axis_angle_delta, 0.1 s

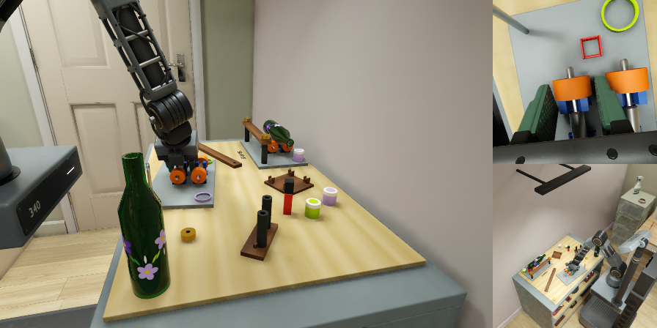R 431 154 50, 7 52 -85, 99 -14 0, 43. Base. Camera 444 -528 317, 21 90 -37, 97 -22 1

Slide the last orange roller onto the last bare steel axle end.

position: -0.1 -0.2 0.3; gripper: 5.0
base: 0.0 0.0 0.0
